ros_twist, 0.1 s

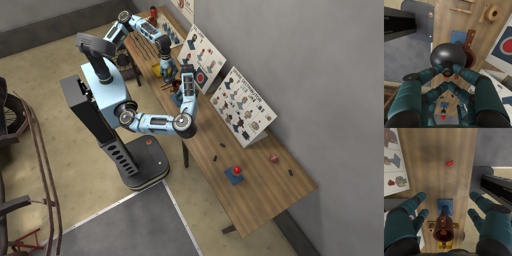R 422 -158 219, 1 2 -100, -100 0 -1, 79, tips 19 -48 131, 19 47 131, -19 48 131, -19 -47 131. L 397 9 249, 0 -21 -98, 99 16 -4, 13, tips 19 14 130, 19 -15 130, -19 -4 128, -19 5 128. Base. Camera 63 -831 1219, 24 42 -87, 87 -50 0

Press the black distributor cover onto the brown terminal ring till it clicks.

right_twist: {linear: {x: -0.012, y: -0.102, z: 0.005}, angular: {x: 0.00, y: 0.00, z: 0.00}}
right_gripper: {position: 0.079}
right_thumb: {thumb_x: 0.000, thumb_y: 0.000, thumb_z: 0.000}
right_index: {index_x: 0.000, index_y: 0.000, index_z: 0.000}
right_middle: {middle_x: 0.000, middle_y: 0.000, middle_z: 0.000}
right_ring: {ring_x: 0.000, ring_y: 0.000, ring_z: 0.000}
left_twist: {linear: {x: 0.007, y: -0.025, z: -0.061}, angular: {x: 0.00, y: 0.00, z: 0.00}}
left_gripper: {position: 0.000}
left_thumb: {thumb_x: 0.000, thumb_y: 0.000, thumb_z: 0.000}
left_index: {index_x: 0.000, index_y: 0.000, index_z: 0.000}
left_middle: {middle_x: 0.000, middle_y: 0.000, middle_z: 0.000}
left_ring: {ring_x: 0.000, ring_y: 0.000, ring_z: 0.000}
cmd_vel: {linear: {x: 0.000, y: 0.000}, angular: {z: 0.00}}
